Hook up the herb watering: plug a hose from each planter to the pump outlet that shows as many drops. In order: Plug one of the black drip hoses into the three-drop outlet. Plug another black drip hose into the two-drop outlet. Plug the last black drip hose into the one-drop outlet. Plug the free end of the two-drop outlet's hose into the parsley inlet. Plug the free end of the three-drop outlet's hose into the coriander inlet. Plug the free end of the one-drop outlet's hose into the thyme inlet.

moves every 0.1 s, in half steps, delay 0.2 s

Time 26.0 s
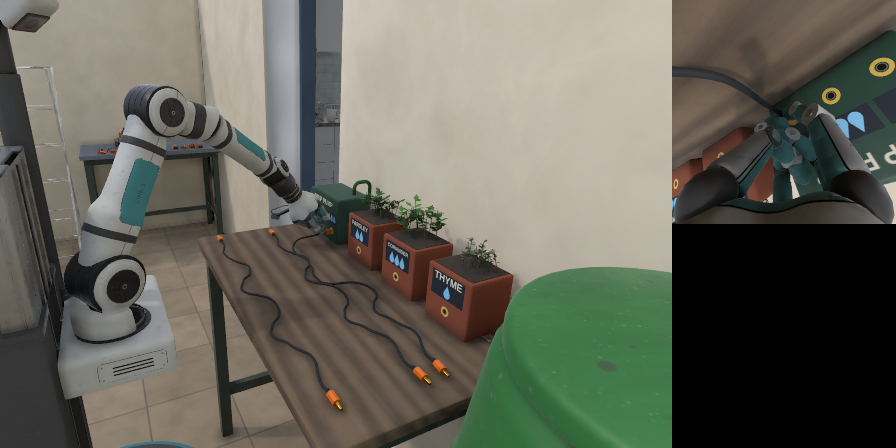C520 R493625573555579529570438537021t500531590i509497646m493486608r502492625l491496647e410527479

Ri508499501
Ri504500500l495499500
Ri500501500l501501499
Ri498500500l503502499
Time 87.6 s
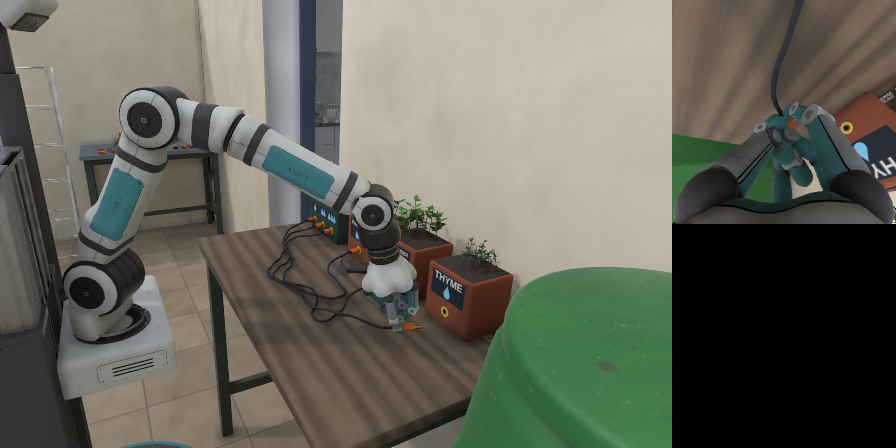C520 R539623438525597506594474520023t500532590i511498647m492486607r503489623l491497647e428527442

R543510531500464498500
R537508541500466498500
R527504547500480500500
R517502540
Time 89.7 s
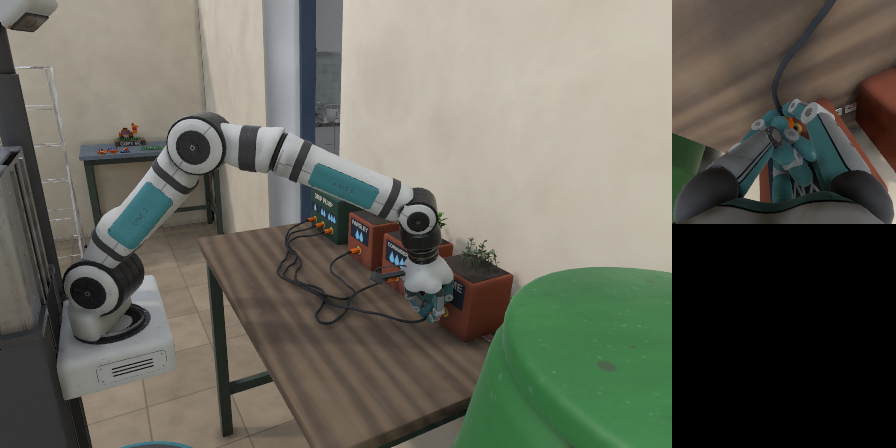C520 R555625452525595518578469554023t500532590i512492649m492486607r503489623l493488646e442536444

R518494506508514482500i489511493l504513496
R524492511513510476500i488509493l505513495
R530492513517504468500l505514496
R536488511517502464500
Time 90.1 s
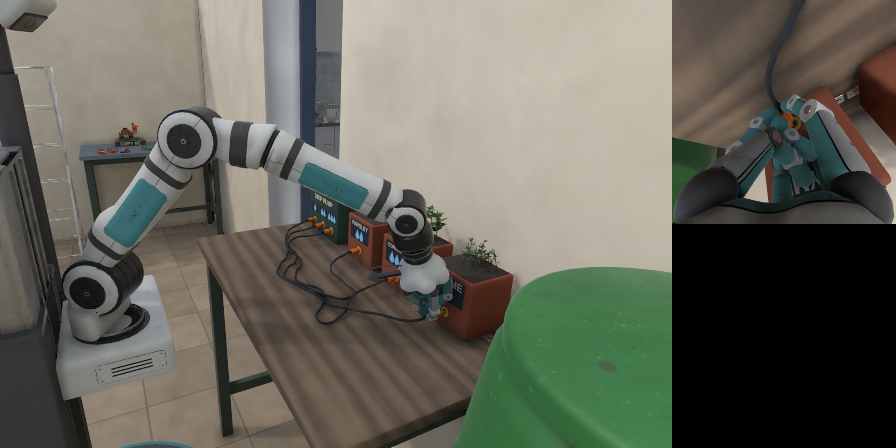C520 R556625453535591520580460544023t500532589i514487649m492486607r503489623l495483646e438533444

R530490507513502470500
R512496502508502482500
Rr513494482
hold
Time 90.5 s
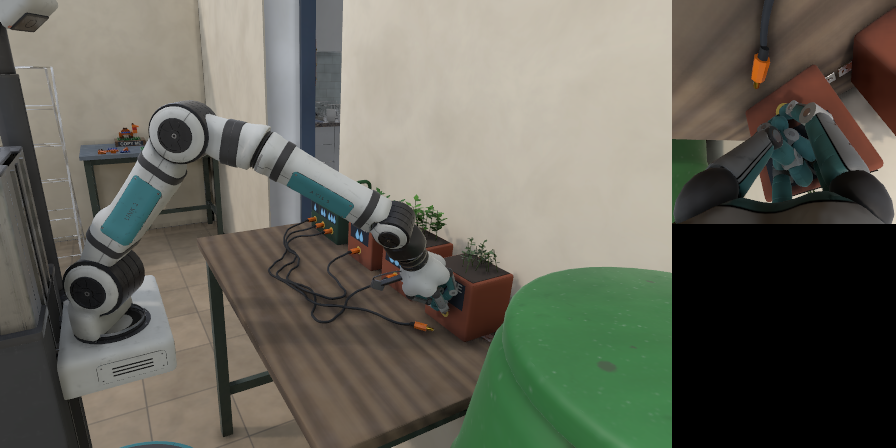C520 R562623456552581528571441538024t500532590i508494646m492486606r503488623l497499643e436531443

hold
Rl501503499
Rl502502499
R498500498
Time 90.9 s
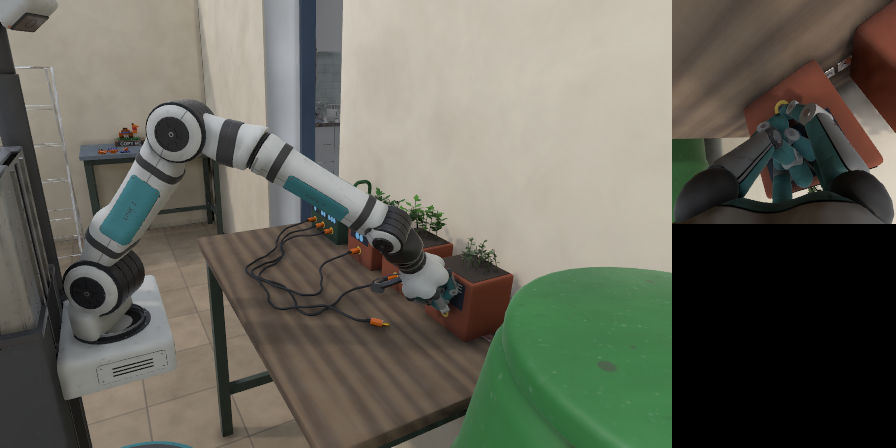C520 R562622456555578529569438537023t500532589i508494646m492486607r503489624l498497643e436531443

R484506492
R470512485
R466510481
R476502487
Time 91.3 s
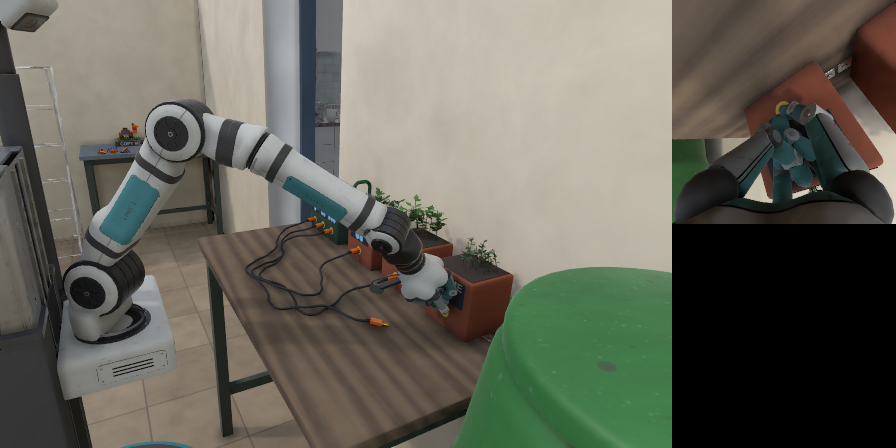C520 R560624455555578529569438537024t500532590i508495646m492486607r503489624l497499643e434530442

R488500496
hold
hold
Ri506500500l492497503
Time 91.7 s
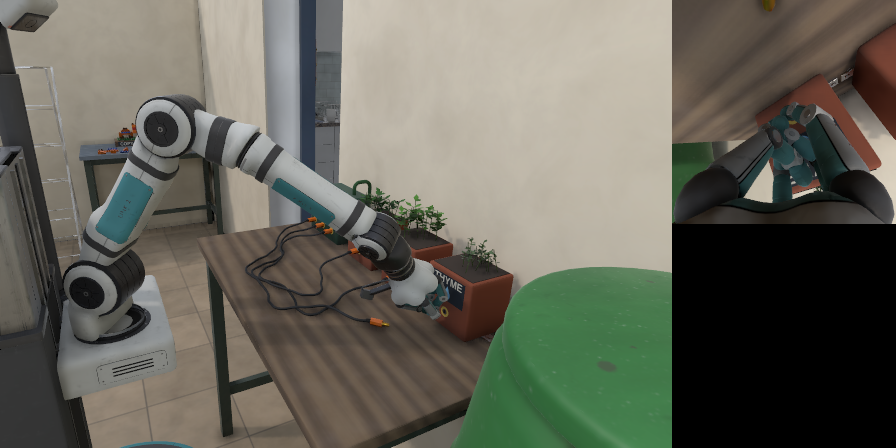C520 R557625453555578529569438537023t500532589i508496646m492486607r503489624l497499643e432529442

Ri509499500l489496502
Rl489496502
Rl491497502
Ri503499501
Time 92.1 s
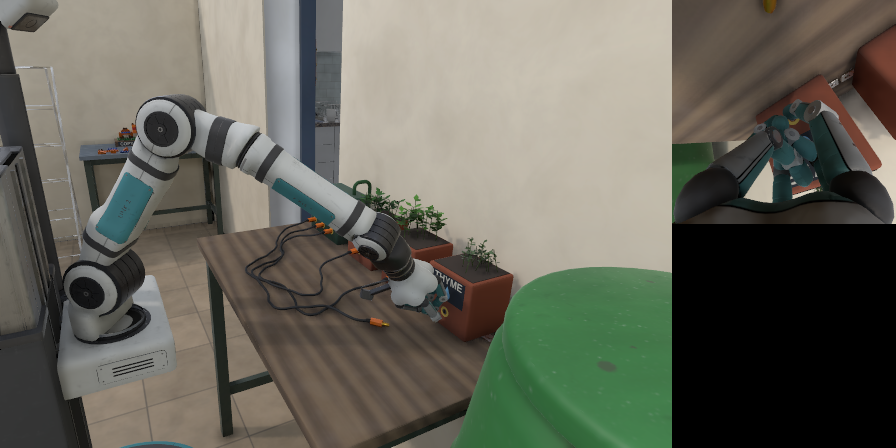C520 R556625453555578529569438537024t500532590i515495646m492486607r503489624l488496645e432529442

hold
hold
hold
hold
hold
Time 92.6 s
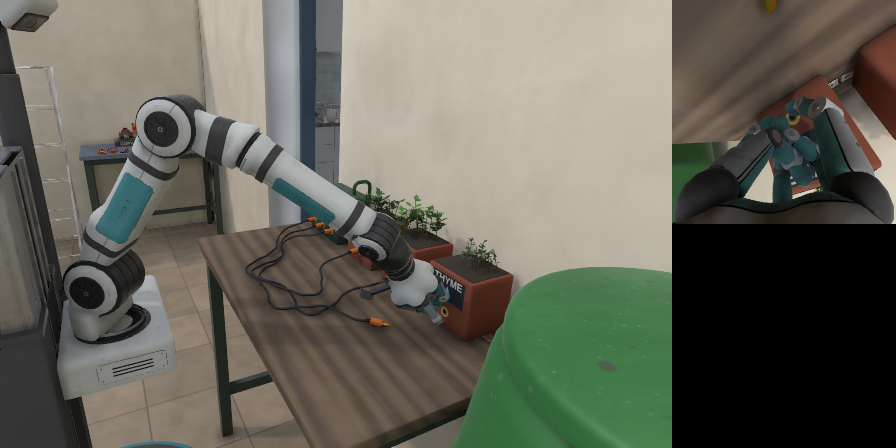C520 R556625453555578529569438537024t500532590i517494647m492486607r503489624l483494647e432529442

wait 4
R496498500i496501500l504501500
hold
R498496500
hold
hold
hold
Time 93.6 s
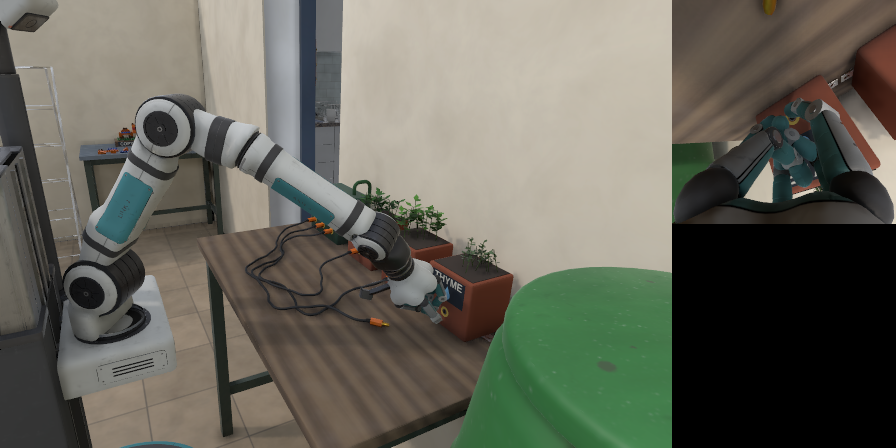C520 R556625453555578529569438537024t500532590i513495647m492486607r503489624l486496647e432529442

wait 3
R486478496
R474460493500504500500
R464454495498514504500
R460464501496526510500
R458474507496532512500
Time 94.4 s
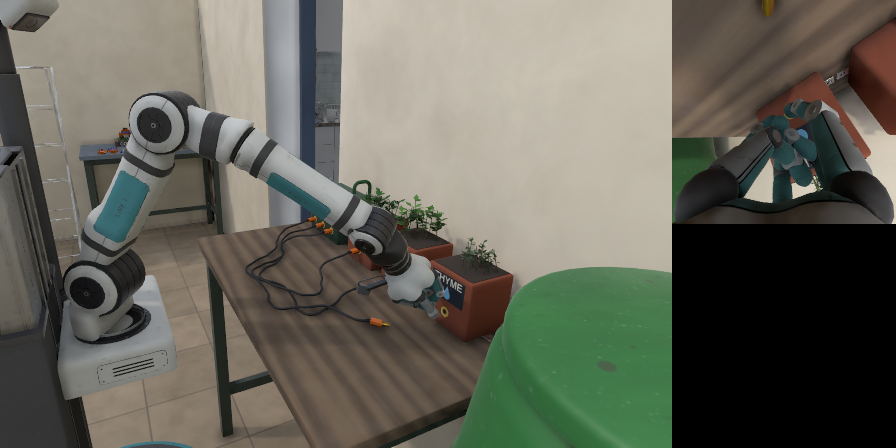C520 R553619452555579528570438535023t500532589i513495647m492486607r503489624l486496647e425526443

R458484509496532512500
R458490511498534512500
R460494511498534512500
R460498513498534512500
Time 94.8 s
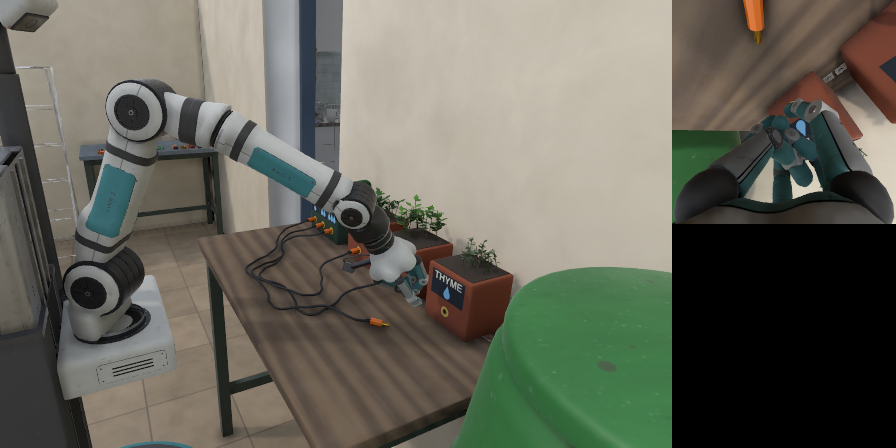C520 R545615453554583515580445522024t500532589i513495647m492486607r503489624l486496647e418523445

R460502513500534512500
R460502513502534512500
R460504511502532512500
R460506511502532510500
